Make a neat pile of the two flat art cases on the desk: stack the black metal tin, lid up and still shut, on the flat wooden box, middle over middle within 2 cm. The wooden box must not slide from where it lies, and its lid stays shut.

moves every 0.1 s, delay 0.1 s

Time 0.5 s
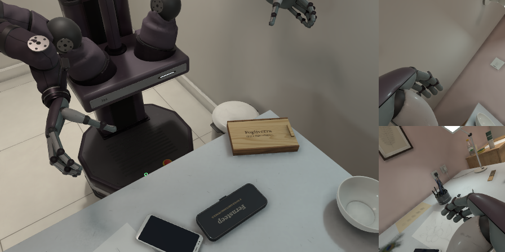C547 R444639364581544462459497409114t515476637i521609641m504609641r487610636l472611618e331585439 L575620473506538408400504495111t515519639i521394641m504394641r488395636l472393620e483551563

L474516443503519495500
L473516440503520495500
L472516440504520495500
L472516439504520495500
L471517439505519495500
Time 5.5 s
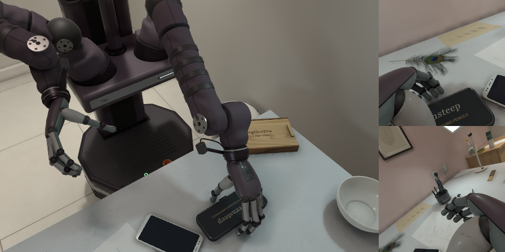C547 R444639364581544462459497409114t515476637i521609641m504609641r487610636l472611618e331585439 L522683346475594477443504582094t515513640i521404641m504403640r488402636l472399621e480596452

L500500501
Lt500495500i500504500m500505500r500505500l500505500
Lt500495500i500504500m500505500r500505500l500505500
Lt500495500i500505500m500505500r500505500l500505500
Lt500495500m500505500r500505500l500505500
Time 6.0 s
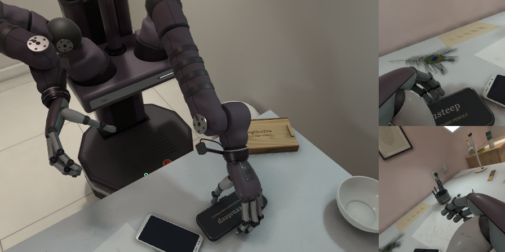C547 R444639364581544462459497409114t515476637i521609641m504609641r487610636l472611618e331585439 L522684346475594477443505582081t515506640i521409641m504410640r488410636l472407621e480596452

Lt500495500i500505500m500505500r500505500l500505500
Lt499500500i500505500m500505500r500505500l500505500
Lt500499500i500500499m499500500r500504500l500504500
Lt500488501i500504500m500502500r500501500
Lt501476500i500509499m500504499r500502500
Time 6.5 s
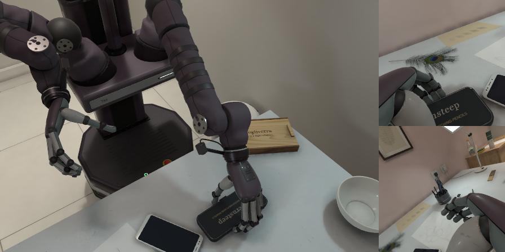C547 R444639364581544462459497409114t515476637i521609641m504609641r487610636l472611618e331585439 L522684346475594477443505582076t515504640i521413640m504414641r488415636l472414621e481597452

Lt501469499i500514499m501507499r500503500
Li500515498m500508498l500502500
L500497501t500472498i499517498m500510498
L500490501r500504499
L501480502l500503500
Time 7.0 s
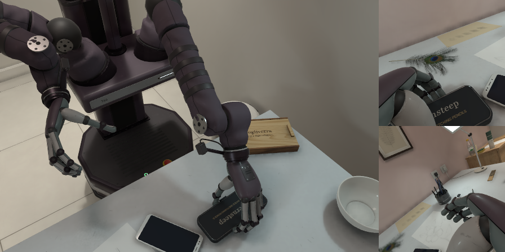C547 R444639364581544462459497409114t515476637i521609641m504609641r487610636l472611618e331585439 L522683346475594477443504582071t516500640i521413640m504414640r487415636l472415621e480596452

L502467504500501500500m501509499
L503459510500502500500
L509457524500505500500e507467519
L516463539500508500500
L522477553500511500500t498472497r501504500
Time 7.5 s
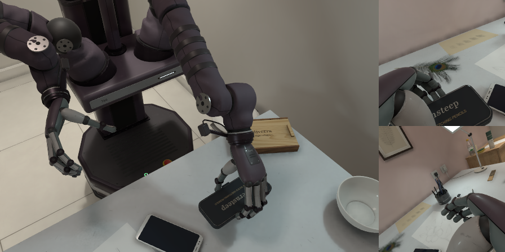C547 R444639364582544462459497409114t515476637i521609641m504609641r487610636l472611618e331585439 L524669350474594478446505584071t516500640i520413640m504415641r487415636l472416620e480589456

L524491561500514500500
L524500565500515501500
L525503566500515501500
L525504566500515500500
L525505566501515500500e540484539
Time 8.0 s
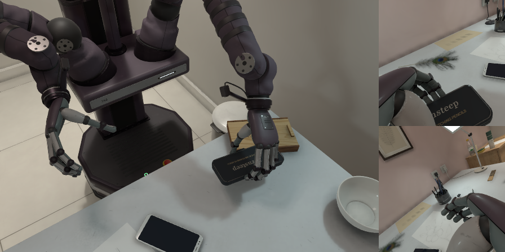C547 R444639364582544462459497409114t515476637i521609641m504609641r487610636l472611618e331585439 L533667376470594483463505593071t516500640i520414640m504415641r488415636l472415620e498572473

L524505565501515500500e535488536
L523505562501514501500e531492533
L521505556500513501500e526495529
L519504549500511501500
L515503540500509500500
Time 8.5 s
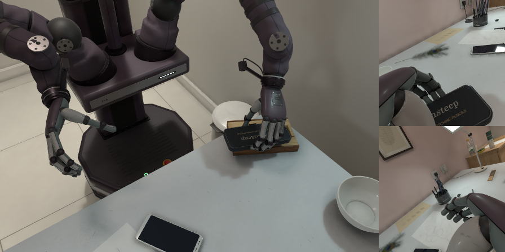C547 R444639364582544462459497409114t515476637i521609641m504609641r487610636l472611618e331585439 L543669403468594490483505598071t516500640i520414640m504415641r488415636l472415620e513566490

L511502531500507500500
L507501519t497472498i500516498
hold
hold
L500499501
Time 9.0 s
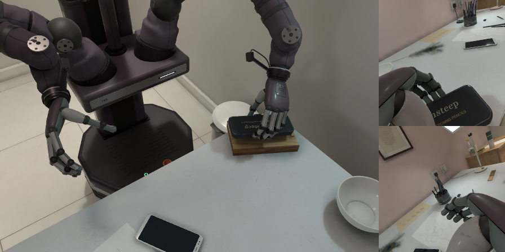C547 R444639364581544462459497409114t515476637i521609641m504609641r487610636l472611618e331585439 L546670412467594492490505599071t515500640i521414640m504415641r488415636l472415620e517565496

R500499501
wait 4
L499499501
hold
Lt500472498i500515499
hold
hold
L500505502500501499500
L499510503500502497500
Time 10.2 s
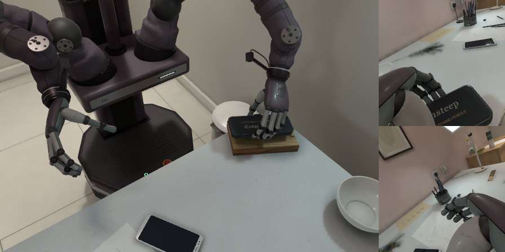C547 R444639364581544462459497409114t515476637i521609641m504609641r487610636l472611618e331585439 L546670412467594492490505599071t515500640i521414641m504415641r488415636l472415620e517565496

L499514503500503497500
L499514502499503497500
L500513502
L500510502
L500506501
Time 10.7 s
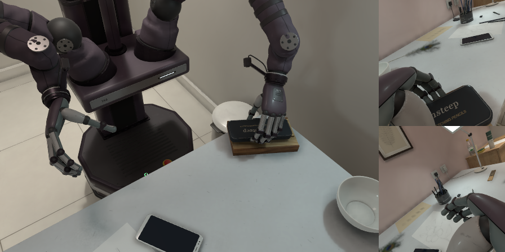C547 R444639364581544462459497409114t515476637i521609641m504609641r487610636l472611618e331585439 L546676413470595493494506600071t515500640i521414641m504415641r488415636l472415620e519567495

L499502501
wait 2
L500499501t500486500i500508500m500504499r500502500l500501500
L500497501t501500500i500501500m500501500r500501500l500501500
L500495501t500502500i500498500m500498500r500498500l500498500
L500493501t499504500i500496500m500496500r500495500l500496500
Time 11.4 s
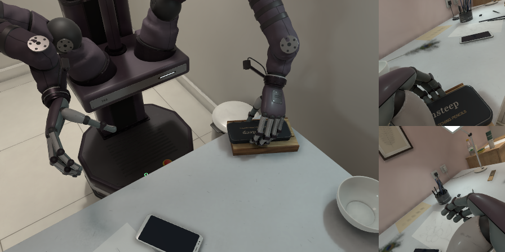C547 R444639364581544462459497409114t515476637i521609641m504609641r487610636l472611618e331585439 L546677413470595493494506600073t516501640i521413641m504414641r488415636l472415620e520568494

L500487501t499510500i500490500m500489500r500490500l500486500
L500480501t500522497i500478499m500478499r500480499l500479500
L499470502t500520497i500481500m500480500l500482499
L499462503t500512498i500489500m500488500r500487499
L497455507499500501500m500497500r500494500l500496498
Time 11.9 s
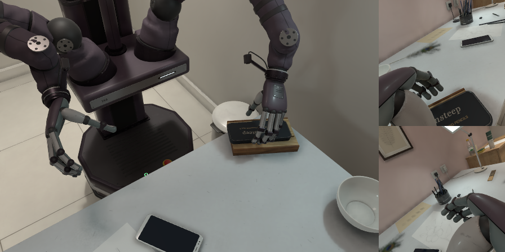C547 R444639364581544462459497409114t515476637i521609641m504609641r487610636l472611618e331585439 L546671413470595493494506600114t515522638i521392640m504393641r487396636l472393620e517565497

L495452510498499502500
L494456512498499503500
L495463512498499502500
L496477508
L498488505
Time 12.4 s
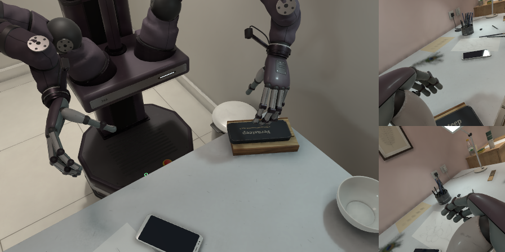C547 R444639364582544462459497409114t515476637i521609641m504609641r487610636l472611618e331585439 L544653416468594490493508599114t515525637i521390641m504390641r487390636l472389618e512558507

L499496502
hold
hold
hold
hold
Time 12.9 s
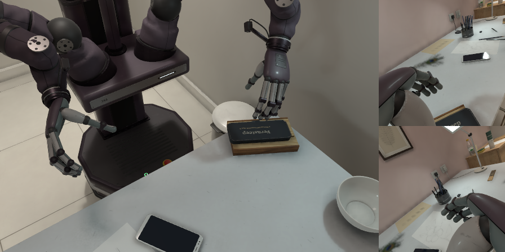C547 R444639364581544462459497409114t515476637i521609641m504609641r487610636l472611618e331585439 L543650417468594490492508599114t515525637i521390641m504390641r487390636l472389618e511557509

hold
hold
hold
hold
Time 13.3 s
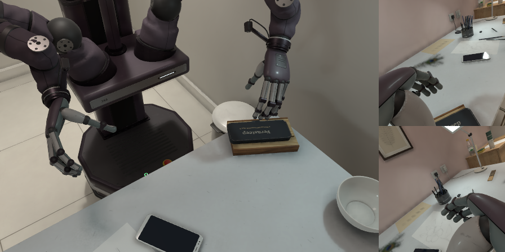C547 R444639364581544462459497409114t515476637i521609641m504609641r487610636l472611618e331585439 L543650417468594490492508599114t515525637i521390641m504390641r487390636l472389618e511557509

hold
hold
hold
hold
hold
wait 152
done
